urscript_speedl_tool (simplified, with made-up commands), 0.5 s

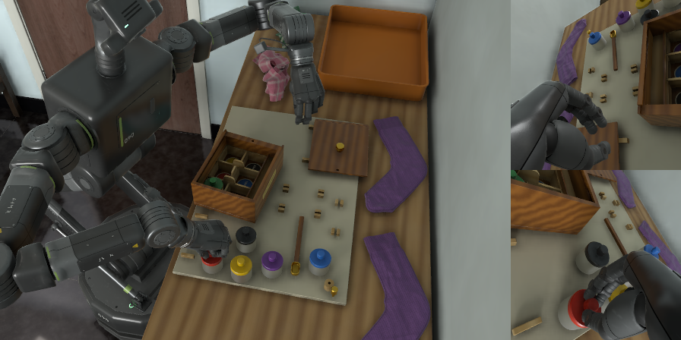R -104 1003 639, 0 100 0, 88 0 47, 9, tips 15 34 124, 24 58 126, 6 58 125, -10 41 63, -21 39 57. L 114 911 1001, 0 100 0, -23 0 97, 16, tips 15 -32 124, 24 -63 125, 6 -62 125, -10 -40 66, -21 -39 59. Camera 1074, 0 75 66, 100 0 0

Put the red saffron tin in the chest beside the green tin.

right: speedl(in_tool([0.018, 0.011, -0.109, 0.00, 0.00, -0.04]), a=5)
right: rq_move(255)
right: set_thumb([0.000, 0.000, 0.000])
right: set_index([0.000, 0.000, 0.000])
right: set_middle([0.000, 0.000, 0.000])
right: set_ring([0.000, 0.000, -0.008])
right: set_little([-0.001, 0.001, -0.005])
left: speedl(in_tool([0.000, 0.000, 0.000, 0.00, 0.00, 0.00]), a=5)
left: rq_move(211)
left: set_thumb([0.000, 0.000, 0.000])
left: set_index([0.000, 0.000, 0.000])
left: set_middle([0.000, 0.000, 0.000])
left: set_ring([0.000, 0.000, 0.000])
left: set_little([0.000, 0.000, 0.000])
